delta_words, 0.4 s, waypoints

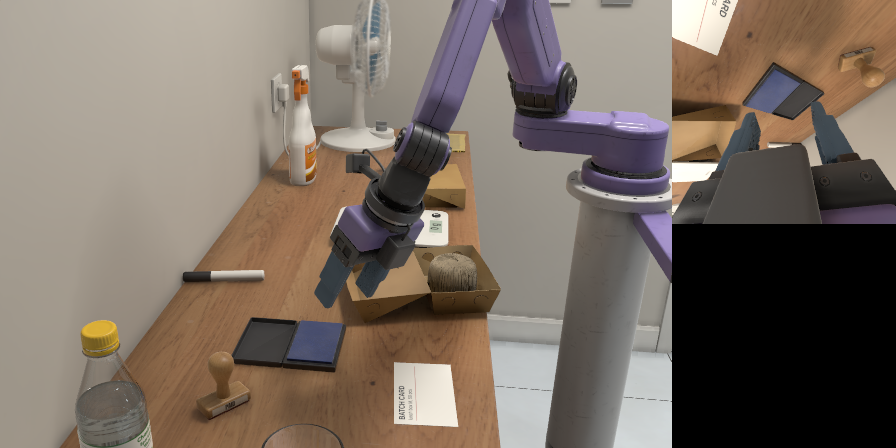R 12 409 757, -37 90 22, -75 -15 -65, 60. Camera 538, 0 39 92, 100 0 0

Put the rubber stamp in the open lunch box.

R left 138 down 18 near 76 tipnear 4 cw 1 tipright 1
